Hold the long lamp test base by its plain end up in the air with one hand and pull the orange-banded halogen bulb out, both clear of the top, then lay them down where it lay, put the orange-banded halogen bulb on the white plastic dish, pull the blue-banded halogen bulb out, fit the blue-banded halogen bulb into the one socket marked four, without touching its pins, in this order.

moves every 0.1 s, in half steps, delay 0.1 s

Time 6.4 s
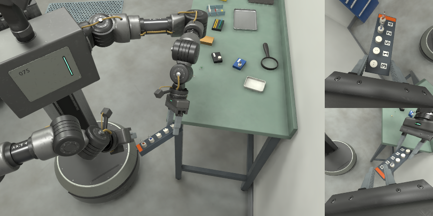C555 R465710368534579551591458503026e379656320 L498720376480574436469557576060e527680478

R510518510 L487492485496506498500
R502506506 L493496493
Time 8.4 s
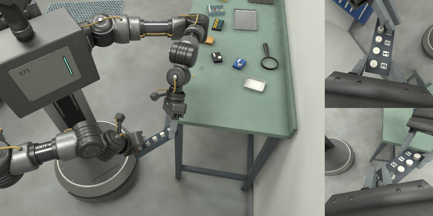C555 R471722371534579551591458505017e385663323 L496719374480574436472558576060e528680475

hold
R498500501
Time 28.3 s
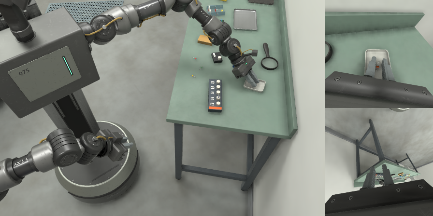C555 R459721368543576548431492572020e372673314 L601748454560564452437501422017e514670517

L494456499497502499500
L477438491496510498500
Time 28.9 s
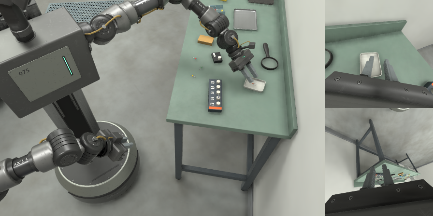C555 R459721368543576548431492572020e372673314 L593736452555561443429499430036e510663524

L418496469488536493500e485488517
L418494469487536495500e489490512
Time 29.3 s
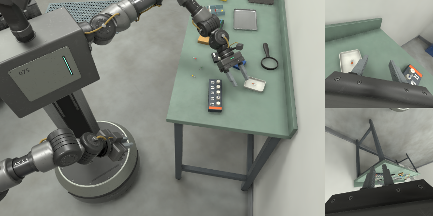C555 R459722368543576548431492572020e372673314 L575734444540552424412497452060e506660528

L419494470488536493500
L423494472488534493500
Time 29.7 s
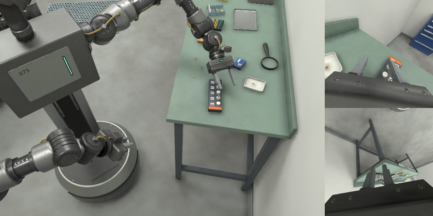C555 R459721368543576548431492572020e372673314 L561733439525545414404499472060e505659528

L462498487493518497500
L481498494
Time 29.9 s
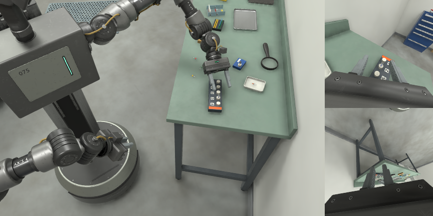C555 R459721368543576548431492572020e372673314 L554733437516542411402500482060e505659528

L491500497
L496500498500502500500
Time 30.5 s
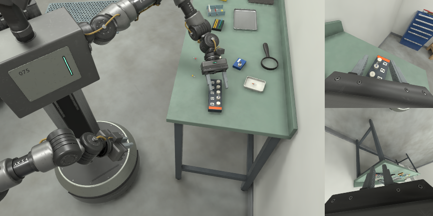C555 R459721368543576548431492572020e372673314 L552733436513541410401500485060e506660528

L505516468500500500460
L505522458500500500460
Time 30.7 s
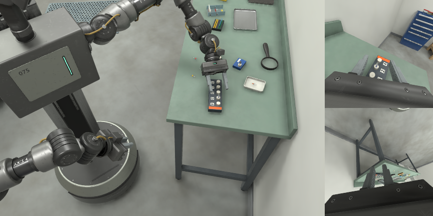C555 R459721369543576548431492572020e372673314 L553734433513541410401500485059e507662527

L506522459500500500460
L503524469500500500473
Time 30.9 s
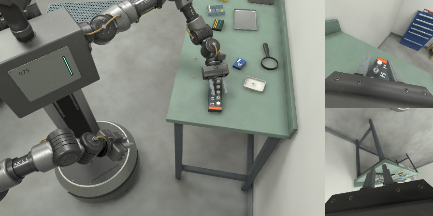C555 R459722368543576548431492572020e372673314 L554737429513541410401500486029e509664524

L501526480
L500522490
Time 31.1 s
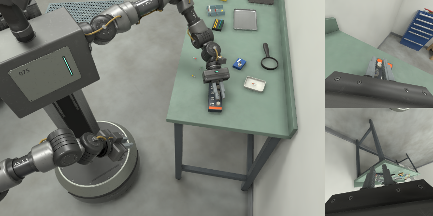C555 R459722368543576548431492572020e372673314 L554738427513541410401500486017e510666523

L501516497
L500508500
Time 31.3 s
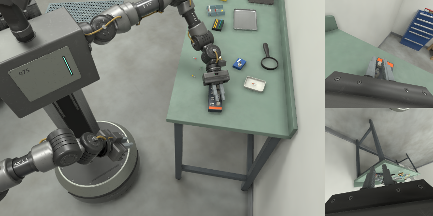C555 R459721368543576548431492572020e372673314 L554741426513541410401500486017e511668522

hold
hold
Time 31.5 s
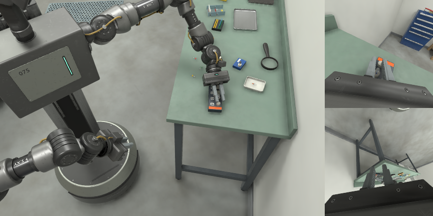C555 R459721368543576548431492572020e372673314 L554741426513540410401500486017e511668522

L499502498500500500483
hold
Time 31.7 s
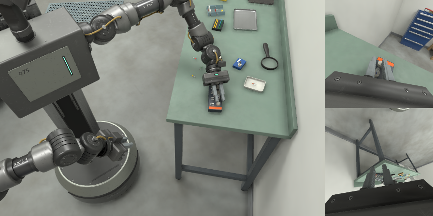C555 R459721368543576548431492572020e372673314 L554741426513540410401500486017e511668522

L500502500
hold
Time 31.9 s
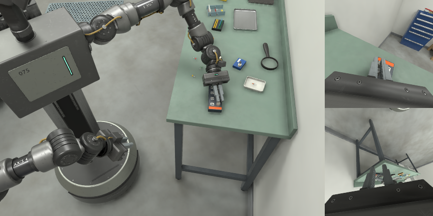C555 R459721368543576548431492572020e372673314 L554741426513540409401500486007e511668521

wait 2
L500504500506500501500
L502506499514500503500
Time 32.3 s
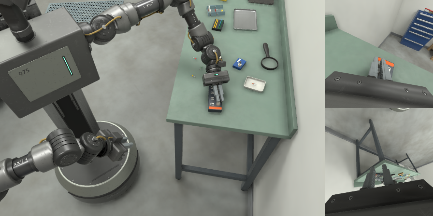C555 R459721368543576548431492572020e372673314 L554741426513540409401500486007e511668521

L501508497521500503500
L501510497524500503500
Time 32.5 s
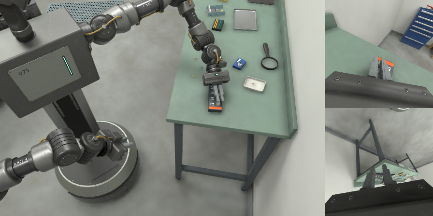C555 R459721369543576548431492572020e372673314 L554741426513545412401500486007e511667522

L501510497527500504500
L502510499528500505500
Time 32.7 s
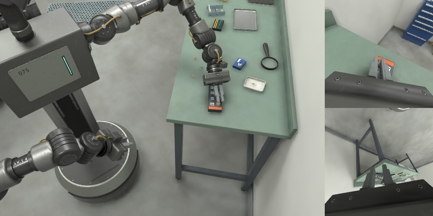C555 R459721369543576548431492572020e372673314 L554741426512551415401500486007e511666522

L502510499527500504500
L500508500521500503500
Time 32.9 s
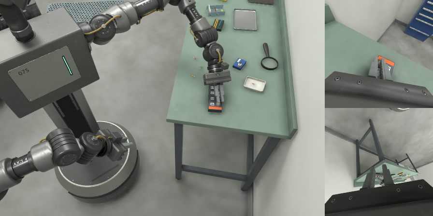C555 R459721368543576548431492572020e372673314 L554741425511561422401500486007e511665522

L500502500514500503500
L500496500
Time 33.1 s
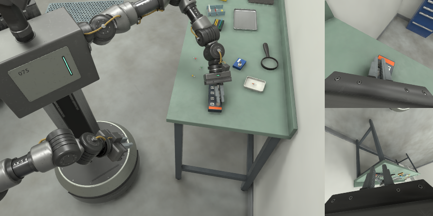C555 R459722368543576548432492572020e372673314 L554742425511565425401500486007e511665521

L499492498498504501500
L498486497492508498500
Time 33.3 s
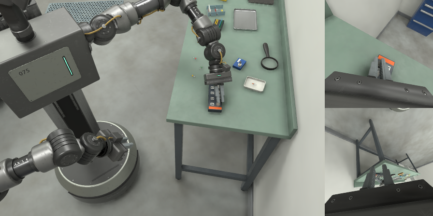C555 R459722368543576548431492572020e372673314 L554741425510565425401500487007e511665521

L494488495488516501500
L493492493487524502500
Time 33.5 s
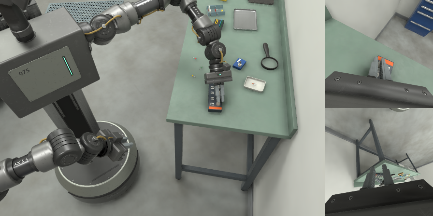C555 R459721369543576548431492572020e372673314 L553740425506562422400499492007e511665521

L490496490488532503500
L489498488488534503500
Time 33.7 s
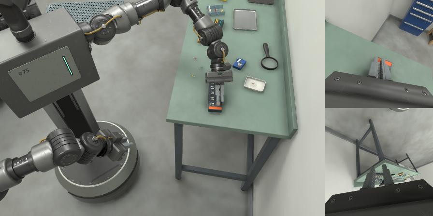C555 R459721369543576548431492572020e372673314 L552739424497559419400498502007e512667520

L488498489489536502500
L488498489489536502500
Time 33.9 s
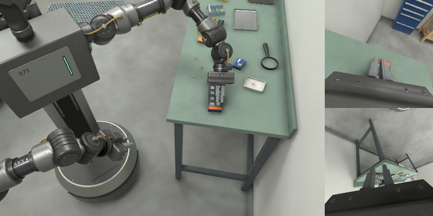C555 R459721368543576548431492572020e372673314 L551739423486556418401498515007e514670518

L489496491489536502500
L489498491489534502500
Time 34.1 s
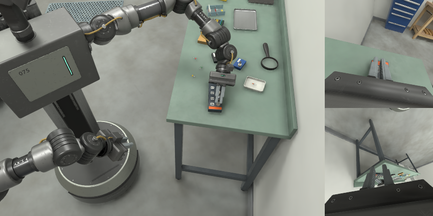C555 R459721368543576548431492572020e372673314 L550739422478553418403498524007e515671516

L489498491489534502500
L488500493489534502500
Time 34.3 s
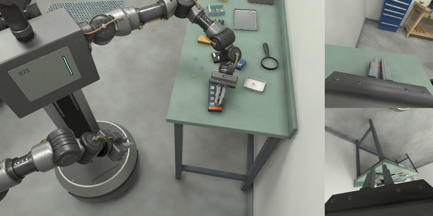C555 R459721368543576548431492572020e372673314 L549739421468550419407498536007e517674512

L488498493491534504500
L488498493491530504500e532514423
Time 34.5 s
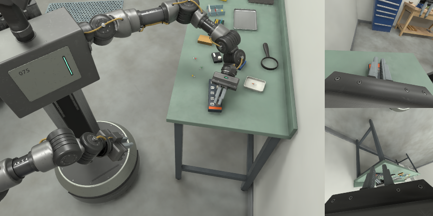C555 R459721369543576548432492572020e372673314 L548739421456546423413499549007e521680503

L490496492492524503500
L494496495496516501500
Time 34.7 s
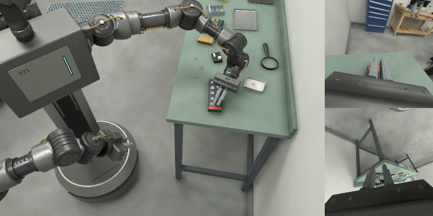C555 R459722368543576548432492572020e372672314 L547738420449542425417500556007e523680496

hold
L497498499500504500500
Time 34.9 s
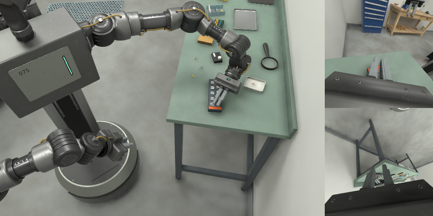C555 R459722368543576548432492572020e372673314 L547738420447542427419500559007e524680494

hold
L500500500
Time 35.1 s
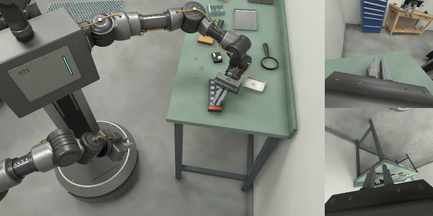C555 R459721368543576548431492572020e372673314 L547738420446542427420500560007e525679493

hold
hold
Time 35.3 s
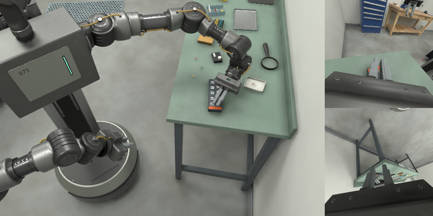C555 R459722368543576548431492572020e372673314 L547738420446542427420500560007e525679492

L500504500
L501508502e499500503
L501510502e499498506
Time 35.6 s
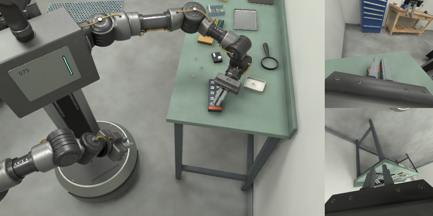C555 R459721368543576548431492572020e372673314 L547738420446542427420500560007e525679492

L500508500
L500510500
